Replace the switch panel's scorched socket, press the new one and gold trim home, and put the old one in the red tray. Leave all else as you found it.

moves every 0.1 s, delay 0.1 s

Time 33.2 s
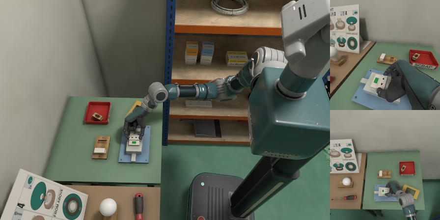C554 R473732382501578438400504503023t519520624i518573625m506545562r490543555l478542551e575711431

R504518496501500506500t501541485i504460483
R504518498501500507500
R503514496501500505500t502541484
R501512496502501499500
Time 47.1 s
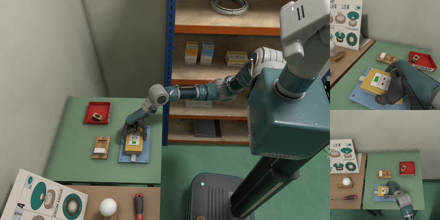C554 R473733382499584446400501502049t514503624i515589625m507545563r490543556l478541551e575711432

R501491500t501489499i500510500m500499506r500499502l501498503
R501485504498500500500t501488499i500513499r500498506l500498505
R501478508495500500500t500492499i500507499m500500506r500499504
R501474514491500500500t500498500i500501500m500500506r500499507
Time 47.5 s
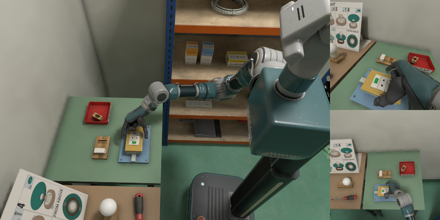C554 R473729383500583445400501502064t515493624i515601625m507544568r490542559l479539554e574710433

R501474519489500500500r500499505l500501503
R501477521488500501500r500499503
R502481520488500501500r500500501l501500502
R502486516490501501500r500500501
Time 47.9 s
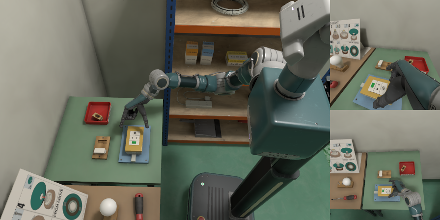C554 R474717391499573431400500502067t515491624i515602625m506544574r490540565l478540558e576707439

R501490512492501500500l500500501
R500494508495500500500l500500501
R500496504497500500500
R501498501
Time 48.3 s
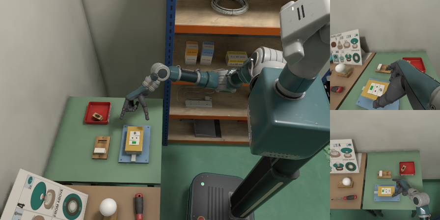C554 R474713396498565424400500503066t515491624i515602625m506544574r490540566l478540559e577706440

hold
hold
hold
hold
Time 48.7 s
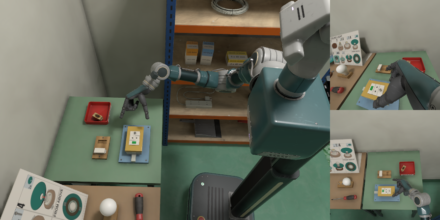C554 R474713396498564423400501503066t515491624i515602625m506544574r490540566l479539559e578706441

hold
hold
hold
hold
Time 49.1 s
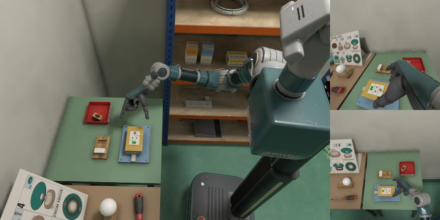C554 R474713396498564424400501503066t515491624i515602625m506544574r490540566l479539559e578706440

hold
hold
hold
hold
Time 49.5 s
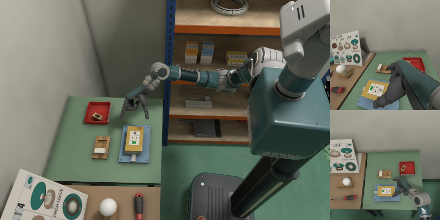C554 R474713396498564424400501503066t515491624i515602625m506544574r490540566l479539559e578706440

done
